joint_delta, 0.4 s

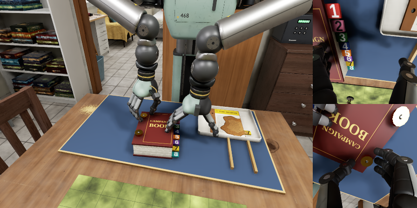R joints 104 32 -124 119 -65 -5 -138, 445 -172 90, 6 -6 -100, 65 -75 8, 41, tips 0 -31 145, 23 27 146, 0 28 147, -23 28 146. L joints 95 12 -114 94 -63 3 81, 496 9 72, 0 -7 -100, 3 100 -6, 126, tips 0 85 139, 23 -84 141, 0 -83 141, -23 -83 141. Torso joints 722. Base. Camera 1013 -25 506, -83 -15 -54, -17 99 -1

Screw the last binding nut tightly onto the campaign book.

R498498499495499500502480t500511500i500491500m500492500r500491500 L496466486474477503508500t500499501i500510505m500508505r500507503 T499 B500500500
